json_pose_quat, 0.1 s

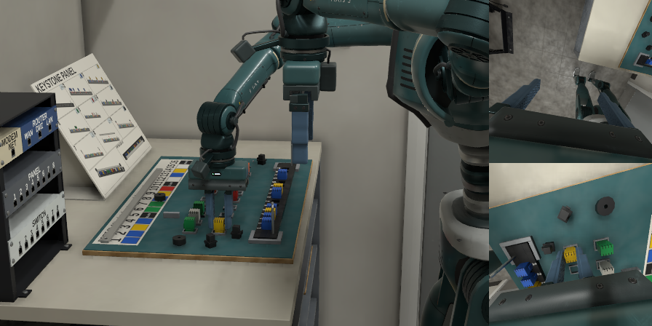R 479 -55 916, 0 0 -100, 100 0 0, 21. L 292 297 1180, 0 0 -100, 0 -100 0, 110. Base. Camera 216 1381 1487, 14 -95 -30, -99 -14 -2
{"right": {"position": [0.479, -0.055, 0.916], "rotation": [0.002, -0.706, -0.708, -0.001], "gripper": 0.021}, "left": {"position": [0.292, 0.297, 1.180], "rotation": [0.000, 1.000, 0.001, 0.000], "gripper": 0.110}, "base": [0.000, 0.000, 0.000]}

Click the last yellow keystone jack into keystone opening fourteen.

{"right": {"position": [0.479, -0.060, 0.937], "rotation": [0.002, -0.717, -0.698, -0.001], "gripper": 0.000}}
